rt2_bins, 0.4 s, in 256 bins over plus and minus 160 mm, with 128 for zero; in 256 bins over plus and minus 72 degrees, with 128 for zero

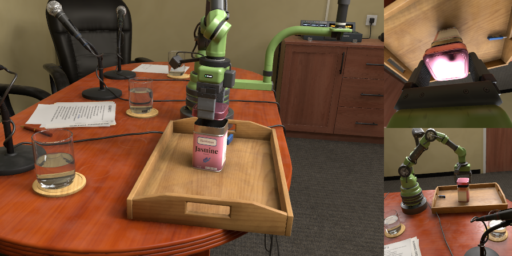R 344 37 905, -2 -4 -100, -99 16 1, 81. Camera 1222 101 1171, -93 -11 -34, -13 99 3

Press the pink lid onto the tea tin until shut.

0 128 130 128 128 128 128 62
